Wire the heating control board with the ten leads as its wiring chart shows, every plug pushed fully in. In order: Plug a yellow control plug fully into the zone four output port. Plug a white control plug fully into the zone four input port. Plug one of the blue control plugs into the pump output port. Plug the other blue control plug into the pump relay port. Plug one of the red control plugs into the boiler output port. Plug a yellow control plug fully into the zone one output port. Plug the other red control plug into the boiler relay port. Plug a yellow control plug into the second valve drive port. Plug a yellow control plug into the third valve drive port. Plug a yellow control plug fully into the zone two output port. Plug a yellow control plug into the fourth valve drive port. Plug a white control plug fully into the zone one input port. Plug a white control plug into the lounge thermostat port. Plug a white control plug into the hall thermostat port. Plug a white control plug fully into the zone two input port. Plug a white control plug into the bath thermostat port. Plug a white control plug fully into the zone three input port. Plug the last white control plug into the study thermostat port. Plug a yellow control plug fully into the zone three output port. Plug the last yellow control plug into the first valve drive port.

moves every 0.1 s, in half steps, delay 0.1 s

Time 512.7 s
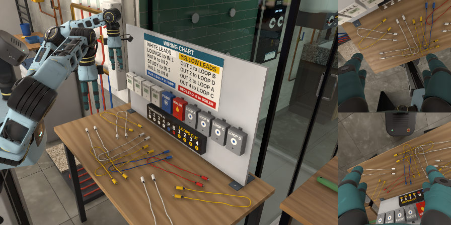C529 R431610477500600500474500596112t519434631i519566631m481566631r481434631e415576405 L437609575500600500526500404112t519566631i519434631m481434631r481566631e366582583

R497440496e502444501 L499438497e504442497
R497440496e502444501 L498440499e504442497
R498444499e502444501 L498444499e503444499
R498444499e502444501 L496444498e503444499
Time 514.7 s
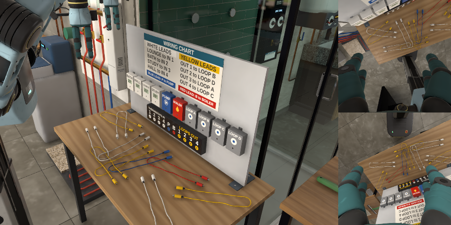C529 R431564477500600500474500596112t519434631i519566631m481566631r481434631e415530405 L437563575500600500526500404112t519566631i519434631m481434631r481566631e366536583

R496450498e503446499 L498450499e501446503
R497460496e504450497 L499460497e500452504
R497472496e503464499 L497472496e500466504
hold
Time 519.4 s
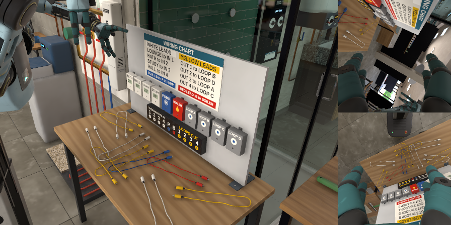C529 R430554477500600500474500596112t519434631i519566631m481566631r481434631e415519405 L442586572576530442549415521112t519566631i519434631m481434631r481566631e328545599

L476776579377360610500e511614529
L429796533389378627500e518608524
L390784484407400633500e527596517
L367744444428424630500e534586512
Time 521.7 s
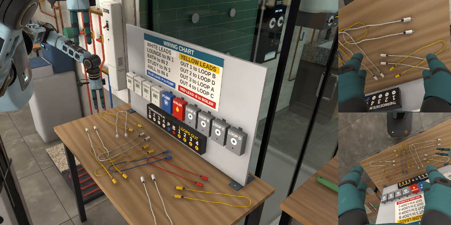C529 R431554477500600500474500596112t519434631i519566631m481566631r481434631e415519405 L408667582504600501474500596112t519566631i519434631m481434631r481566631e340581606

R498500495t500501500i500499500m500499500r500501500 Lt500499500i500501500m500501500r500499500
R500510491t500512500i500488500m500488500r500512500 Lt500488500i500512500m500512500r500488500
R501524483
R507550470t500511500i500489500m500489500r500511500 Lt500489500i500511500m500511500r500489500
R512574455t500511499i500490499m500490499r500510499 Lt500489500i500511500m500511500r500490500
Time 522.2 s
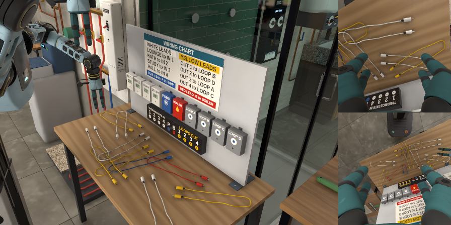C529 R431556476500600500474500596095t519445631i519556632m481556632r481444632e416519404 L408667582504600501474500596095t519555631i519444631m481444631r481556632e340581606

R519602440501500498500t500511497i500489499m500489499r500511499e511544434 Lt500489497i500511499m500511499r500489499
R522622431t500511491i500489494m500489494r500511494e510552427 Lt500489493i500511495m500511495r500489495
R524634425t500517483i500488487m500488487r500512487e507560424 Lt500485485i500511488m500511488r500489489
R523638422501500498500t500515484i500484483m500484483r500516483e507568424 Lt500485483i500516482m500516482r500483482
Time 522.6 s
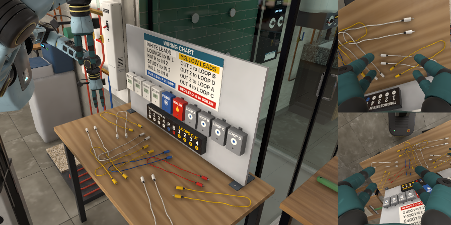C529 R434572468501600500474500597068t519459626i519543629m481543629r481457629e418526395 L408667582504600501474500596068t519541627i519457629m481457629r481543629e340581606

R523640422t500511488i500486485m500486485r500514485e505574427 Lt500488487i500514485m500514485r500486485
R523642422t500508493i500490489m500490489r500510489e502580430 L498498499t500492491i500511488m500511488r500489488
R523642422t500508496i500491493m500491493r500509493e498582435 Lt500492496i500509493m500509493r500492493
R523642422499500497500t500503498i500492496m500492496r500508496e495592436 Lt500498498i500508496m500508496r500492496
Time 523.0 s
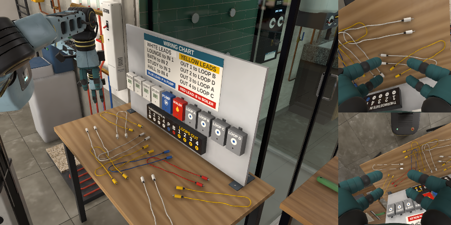C529 R439595456501600501474499597036t519475610i519527612m481527612r481473612e419537382 L408667582504600501474500596036t519525610i519473612m481473612r481527612e340581606

R523640422t500503499i500497498m500497498r500503498e491604438 Lt500496499i500503498m500503498r500498498
R523640422t500502500i500497499m500497499r500503499e485612442 Li500504499m500504499r500498499
R525642423499500497500t500502499i500497498m500497498r500503498e476610447 Lt500498500i500502499m500502499r500497499
R525642423500500496500t500500501i500499500m500499500r500501500e467600453 Lt500497498i500506497m500506497r500493497
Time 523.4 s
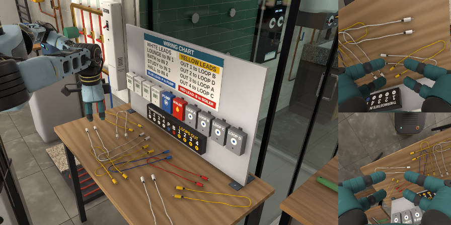C529 R443618444501600501474499596026t519479609i519522609m481522609r481478609e417553372 L408667582504600501474500596026t519521609i519478609m481478609r481523609e340581606

R526642422t500502499i500497499m500497499r500503499e461584460 Lt500499500i500502499m500502499r500498499
R524642421t500500501i500500501m500500501r500500501e463570467 Li500500501m500500501
R524642421 Lt500501501r500501501
R526638422 Lr500501501
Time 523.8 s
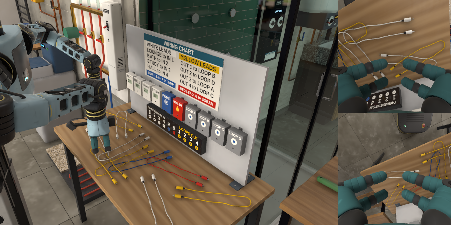C529 R447641432502600502473499596024t519480609i519520609m481520609r481480609e412568365 L408667582504600501474500596022t519520609i519481608m481481608r481520608e340581606

R525628428
R521612437500500496500
R517584450
R510558465
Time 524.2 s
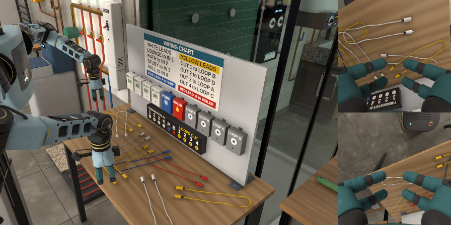C529 R451661421503600502473499596025t519480610i519520609m481520609r481480609e409573364 L408667582504600501474500596024t519520609i519480609m481480609r481520609e340581606

R506532478
hold
hold
hold
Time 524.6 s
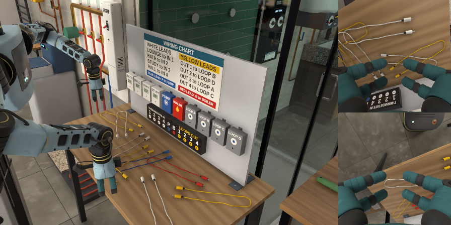C529 R452667418504600502473499596025t519480610i519520609m481520609r481480609e409575364 L408666582504600501474500596024t519520609i519480609m481480609r481520609e340581606

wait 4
L497500501
R497498501
hold
hold
hold
E498501
E486505
E468510
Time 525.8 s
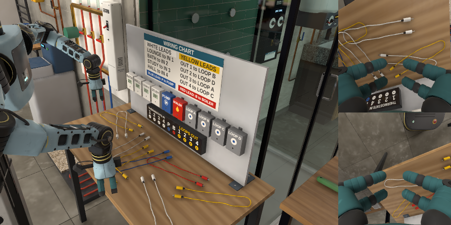C529 R452666418504600502473499596025t519480610i519520609m481520609r481480609e409575364 L408667582504600501474500596024t519520609i519480609m481480609r481520609e340581606

E457514
E463512
hold
hold
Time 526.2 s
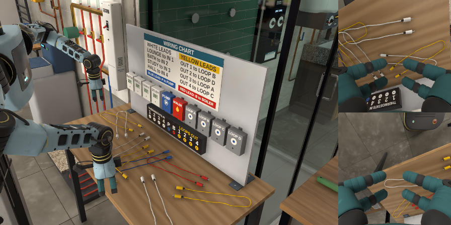C529 R452666418504600502473499596025t519480610i519520609m481520609r481480609e409575364 L408667582504600501474500596024t519520609i519480609m481480609r481520609e340581606

hold
hold
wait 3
B504499504
B513496513
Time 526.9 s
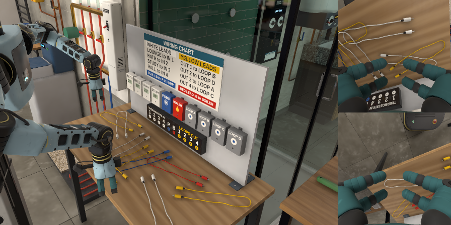C529 R452666418504600502473499596025t519480610i519520609m481520609r481480609e409575364 L408667582504600501474500596024t519520609i519480609m481480609r481520609e340581606

B524493525
R506502500 B534490536
B543489544
B551487551
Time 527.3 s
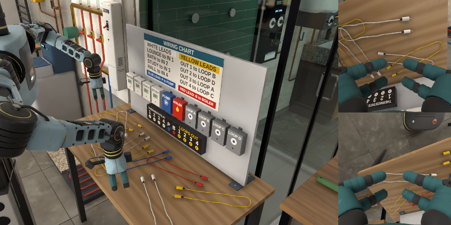C529 R463666425505600502467500595025t519480610i519520609m481520609r481480609e425575368 L409666586505600501468500595024t519520609i519480609m481480609r481520609e340581605

B556486556
B558485559
B557486558
B554487556
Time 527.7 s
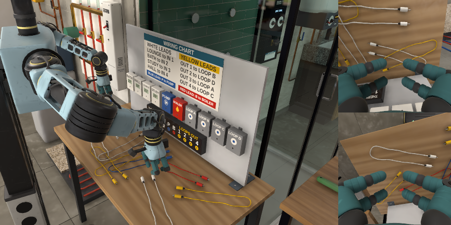C529 R494667445504600503453499588025t519480610i519520609m481520609r481480609e464575383 L415667596504600502453500588024t519520609i519480609m481480609r481520609e343581604

B549488551
B542489543
B533491534
B523493523
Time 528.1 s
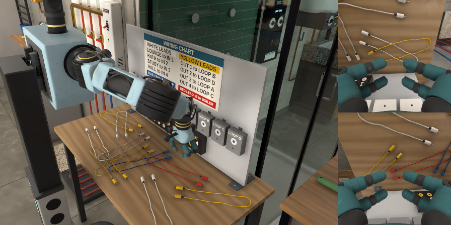C529 R518667469503600503441499581025t519480610i519520609m481520609r481480609e497575402 L418667606503600502441500581024t519520609i519480609m481480609r481520609e345581604

B512496512
hold
hold
hold
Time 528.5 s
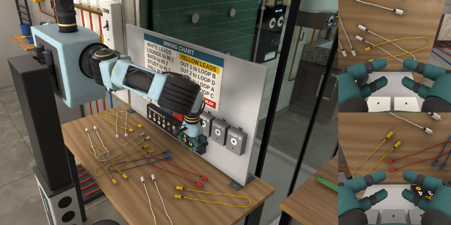C529 R525667476503600503437499578025t519480610i519520609m481520609r481480609e506575409 L419667609503600502437500578024t519520609i519480609m481480609r481520609e346580603

L500500500
hold
hold
hold
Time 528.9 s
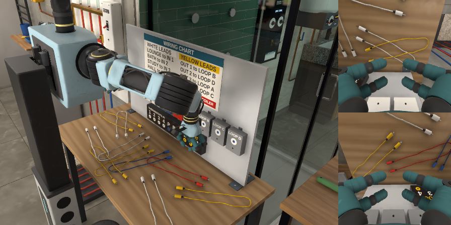C529 R524666476503600503437500578025t519480610i519520609m481520609r481480609e506575409 L418667609503600502438500578024t519520609i519480609m481480609r481520609e346581604

R495498496
hold
hold
hold
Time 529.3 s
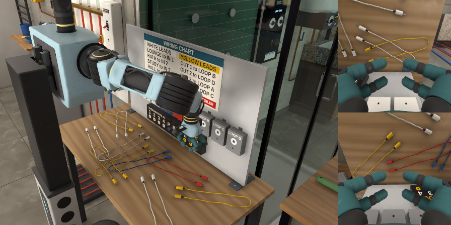C529 R524666476503600503437499578025t519480610i519520609m481520609r481480609e506575409 L418667609503600503438500578024t519520609i519480609m481480609r481520609e346581604

hold
R491504508
R479508519
R461518543e527506540
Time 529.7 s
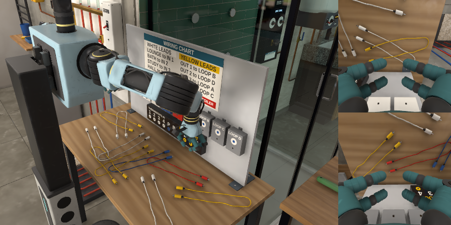C529 R524667476503600503437499578025t519480610i519520609m481520609r481480609e506575409 L419667609503600502438500578024t519520609i519480609m481480609r481520609e346581604

R443528565499500502500e543510568
R423538590e553520597
R409546607498498503500e558526623
R402550616e551534641
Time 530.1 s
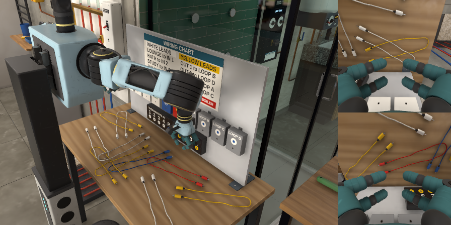C529 R517671485503600502437500578025t519480610i519520609m481520609r481480609e512576418 L418666609503600503438500578024t519520609i519480609m481480609r481520609e346581604

R395552618
R394552620500498503500
R391552620
R393552622500498503500
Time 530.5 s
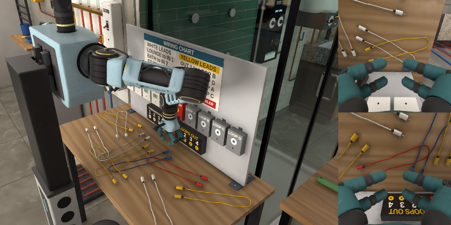C529 R502679504502600500437501578025t519480610i519520609m481520609r481480609e519582442 L419667609503600503438500578024t519520609i519480609m481480609r481520609e346581604

R393552622500500503500e470562653
R395552621499500504500
R395552621
R398558618500498503500
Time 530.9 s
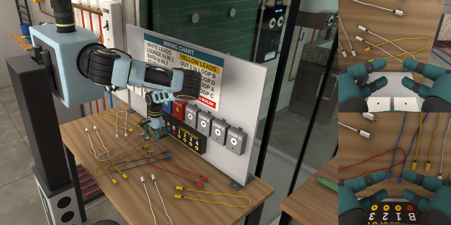C529 R485688523500600499437501577025t519480610i519520609m481520609r481480609e516593466 L418667609503600503438500578024t519520609i519480609m481480609r481520609e346581603

R404566610
R427582582502498501500
R453592552e421560560
R478582524
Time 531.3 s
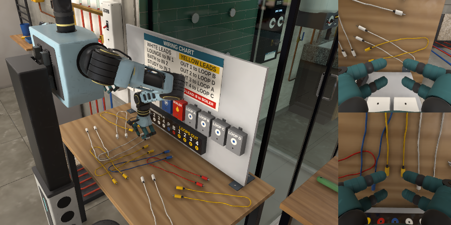C529 R470698541499600498436501577025t519480610i519520609m481520609r481480609e503604485 L418667609503600502438500578024t519520609i519480609m481480609r481520609e346581603

R494564508
R500538500
hold
hold
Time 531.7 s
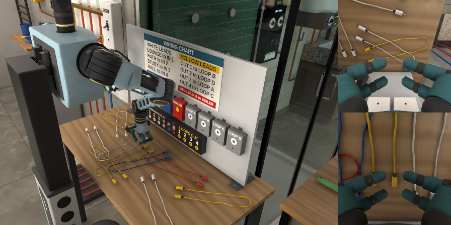C529 R467710544498600498436500577025t519480610i519520609m481520609r481480609e495610489 L418667609503600502438500578024t519520609i519480609m481480609r481520609e346581604

hold
hold
hold
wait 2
R502498497
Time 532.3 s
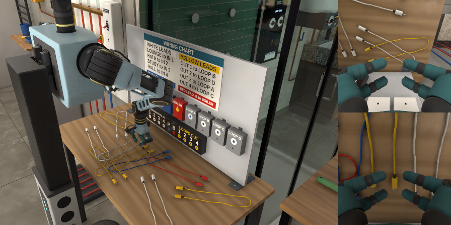C529 R467711544499600499436500577025t519480610i519520609m481520609r481480609e495611489 L418667609503600502438500578024t519520609i519480609m481480609r481520609e346581604

hold
R501498496
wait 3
R500508497
R500518497500502500500
R500534497
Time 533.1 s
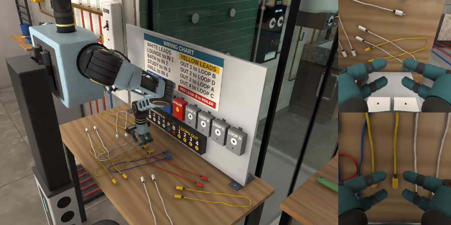C529 R467711544499600499436500577025t519480610i519520609m481520609r481480609e495611489 L418667609503600502438500578024t519520609i519480609m481480609r481520609e346581603

R500548497
R498552496
R498548499
R500536497
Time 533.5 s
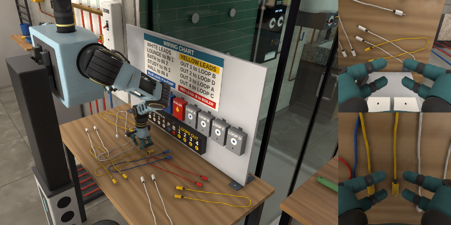C529 R467717544498600498436500577025t519480610i519520609m481520609r481480609e491614490 L418667609503600502438500578024t519520609i519480609m481480609r481520609e346581603

R500524497
R500512497
hold
hold
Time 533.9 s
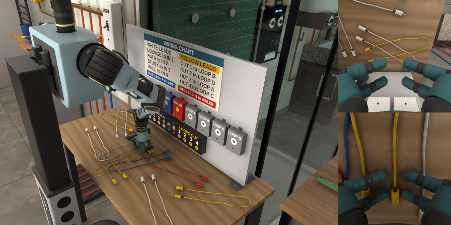C529 R467722544499600499436500577024t519480609i519520609m481520609r481480609e487617490 L418667609504600502438500578024t519520609i519480609m481480609r481520609e346581604

hold
Rt500505500i500495500m500496501r500505501
hold
Rt500505500i500495500m500496501
Rt500505500i500495500m500496501r500504501
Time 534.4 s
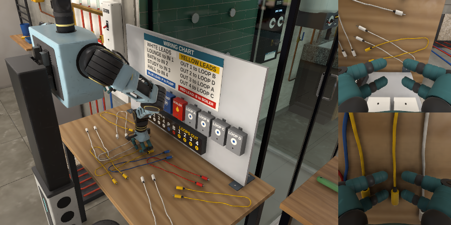C529 R467722544499600499436500577018t519483609i519517609m481517608r481483608e487617490 L418667609504600502438500578024t519520609i519480609m481480609r481520609e346581604

Rt500505500i500495500m500496501r500504501
Rt500505500i500495500m500496501r500504501
Rt500505500i500495500m500501501r500499501
Rt500505500i500495500
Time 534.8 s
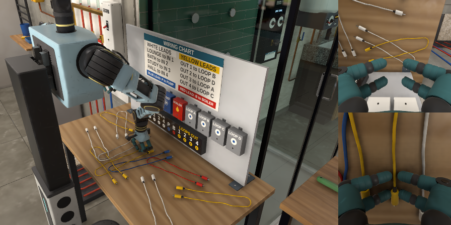C529 R467722545499600499436500577006t519489609i519512609m481514608r481487608e487617490 L418667609503600502438500578024t519520609i519480609m481480609r481520609e346581604

Rt500505500i500495500
Rt500505500i500495500
Rt500505500i500495500
Rt500502498i500496497m500496498r500504498
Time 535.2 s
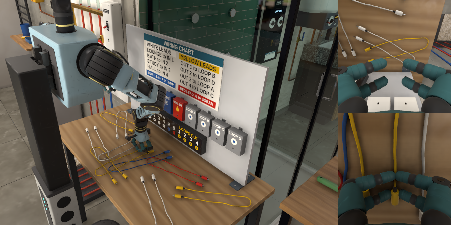C529 R467722545499600499436500577000t519494609i519508609m481514608r481486608e487617490 L418667609504600502438500578024t519520609i519480609m481480609r481520609e346581604

Rt500507493i500488490m500488492r500512492
R501506496500502500500t500512489i500481483m500481485r500519485
Rt500513488i500480481m500481484r500519484
Ri500481483
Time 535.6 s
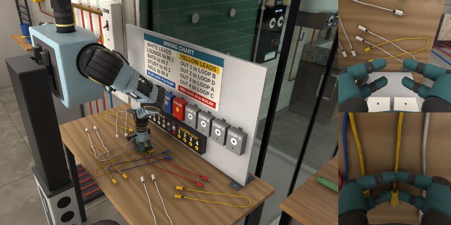C529 R467722544499600499436500577000t519495608i519507608m481512607r481488607e487617490 L418667609503600502438500578024t519520609i519480609m481480609r481520609e346581604

R500502497
hold
hold
R498492496
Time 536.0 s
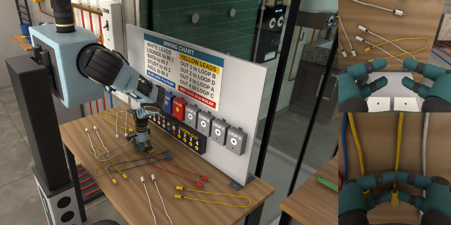C529 R467722544499600499437500578000t519495608i519506608m481512607r481489607e487617490 L418667609504600502438500578024t519520609i519480609m481480609r481520609e346581604

R498478493501498498500
R493450489504498495500e541468494
R490422484506498492500m500483485e559452491
R485390480506498492500e570436489
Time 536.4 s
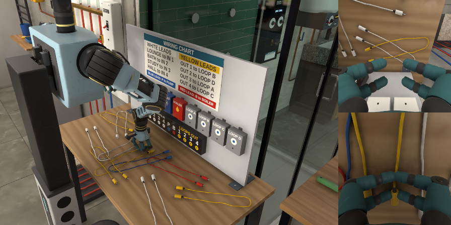C529 R467719544499600499436500577000t519495608i519506608m481511607r481489607e489616489 L418667609503600502438500578024t519520609i519480609m481480609r481520609e346581604

R482366475e572428483
R477350471502500497500e568422482
R477342468e561422482
R474338469e552420486
